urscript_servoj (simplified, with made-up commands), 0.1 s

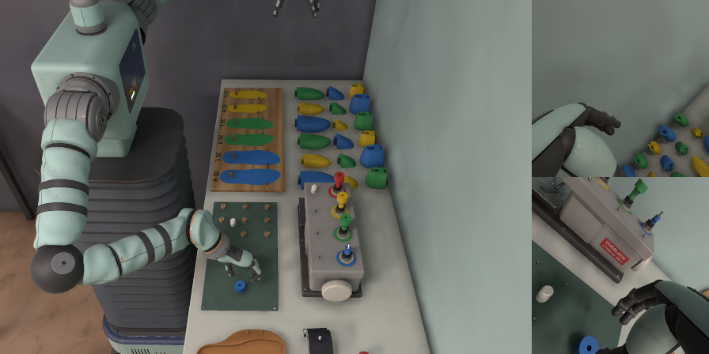R joints -2 69 -31 123 35 -67 86, 346 -352 913, 0 0 -100, 98 -18 1, 40, tips 12 13 105, 20 66 106, 5 66 105. L joints 112 66 -75 106 118 -100 97, 470 142 1348, 0 0 -100, -100 0 0, 81, tips 13 10 103, 18 -89 104, 3 -90 105. Torso joints 379. Base. Camera 411 -997 1873, -1 72 -70, 100 1 0
right: servoj([-0.0321, 1.1959, -0.5463, 2.1505, 0.6159, -1.1714, 1.5005])
right: rq_move(130)
right: set_thumb([0.012, 0.013, 0.105])
right: set_index([0.020, 0.066, 0.106])
right: set_middle([0.005, 0.066, 0.105])
left: servoj([1.9495, 1.1480, -1.3127, 1.8519, 2.0568, -1.7514, 1.6974])
left: rq_move(0)
left: set_thumb([0.013, 0.010, 0.103])
left: set_index([0.018, -0.089, 0.104])
left: set_middle([0.003, -0.090, 0.105])
set_torso([0.379])
set_base([0.000, 0.000, 0.0000])

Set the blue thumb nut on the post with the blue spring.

right: servoj([-0.0633, 1.1511, -0.5697, 2.1028, 0.5332, -1.1202, 1.4853])
right: rq_move(129)
right: set_thumb([0.012, 0.014, 0.105])
right: set_index([0.020, 0.065, 0.106])
left: servoj([1.9488, 1.1473, -1.3128, 1.8504, 2.0560, -1.7512, 1.6966])
